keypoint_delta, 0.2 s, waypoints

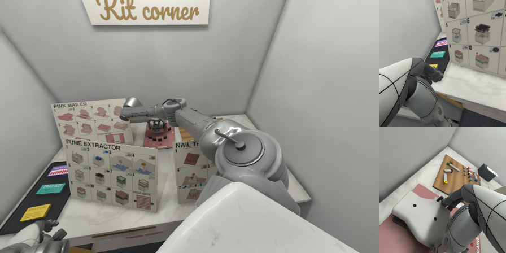R -231 599 676, -1 100 5, 99 1 10, 82, tips 11 2 134, 26 100 135, 7 100 135, -11 47 60. L -410 527 58, 0 100 0, 80 0 -61, 104, tips 9 10 133, 25 -112 135, 6 -113 135, -11 -113 131. Base. Head -53 41. Camera 660, 0 66 75, 100 0 0

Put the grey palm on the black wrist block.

R500511500515499502485499498t501542495i498479500m499480497r500499500 L500500500 B500500500 E501500
